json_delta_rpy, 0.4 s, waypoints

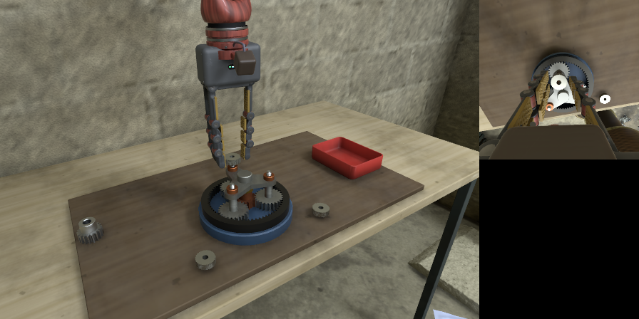R 602 -124 126, 1 0 -100, -66 -75 0, 37. Base. Camera 349 308 367, 43 -78 -46, -88 -47 -3

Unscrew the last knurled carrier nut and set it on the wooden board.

{"arm": {"position": {"x": 0.7, "y": 0.2, "z": -0.5}, "rotation": {"roll": 0.1, "pitch": 0.1, "yaw": -52.9}}}
